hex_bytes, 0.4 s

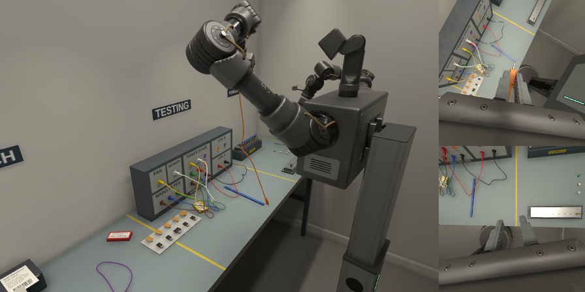R 435 397 1450, -41 91 11, 39 6 92, 30. L 88 148 1036, 18 88 43, 93 -1 -36, 11. Base. Camera 807, -1 37 93, 100 2 0

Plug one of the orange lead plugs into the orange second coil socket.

800800800800800800BB2BB47B695B9C27B94CFFFF800800800
